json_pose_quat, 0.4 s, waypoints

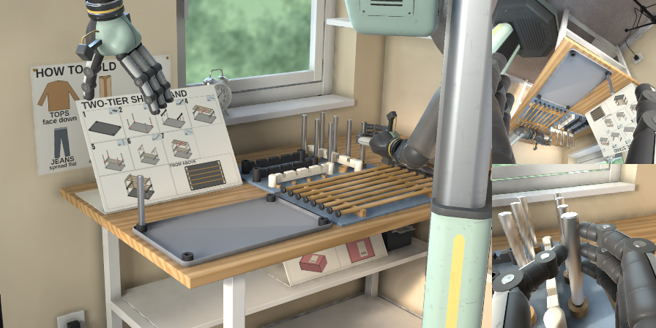R 176 -647 111, 67 -74 0, -74 -67 0, 9, tips 0 -15 144, 23 12 146, 0 12 147, -23 12 146. L 461 362 404, -4 -26 -96, 99 -14 0, 126, tips 0 76 145, 23 -74 147, 0 -74 147, -23 -74 147. Base. Camera -114 1518 666, 28 -92 -29, -96 -29 1
{"right": {"position": [0.176, -0.647, 0.111], "rotation": [0.287, 0.646, -0.287, 0.646], "gripper": 0.009, "thumb": [0.000, -0.015, 0.144], "index": [0.023, 0.012, 0.146], "middle": [0.000, 0.012, 0.147], "ring": [-0.023, 0.012, 0.146]}, "left": {"position": [0.461, 0.362, 0.404], "rotation": [0.086, 0.750, 0.648, -0.101], "gripper": 0.126, "thumb": [0.000, 0.076, 0.145], "index": [0.023, -0.074, 0.147], "middle": [0.000, -0.074, 0.147], "ring": [-0.023, -0.074, 0.147]}, "base": [0.000, 0.000, 0.000]}

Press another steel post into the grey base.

{"right": {"position": [0.186, -0.612, 0.164], "rotation": [0.250, 0.660, -0.248, 0.664], "gripper": 0.000, "thumb": [0.000, 0.014, 0.127], "index": [0.023, -0.004, 0.139], "middle": [0.000, -0.005, 0.139], "ring": [-0.023, -0.004, 0.139]}, "left": {"position": [0.461, 0.363, 0.404]}, "base": [0.000, 0.001, 0.000]}
